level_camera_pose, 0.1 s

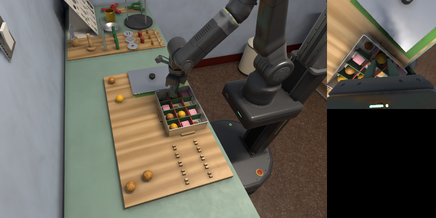R 71 673 662, 0 100 0, 44 0 90, 33. Base. Camera 749, 2 77 64, 100 -3 0
R518668415500600500544500590033 B500500500

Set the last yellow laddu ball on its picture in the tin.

R517661416
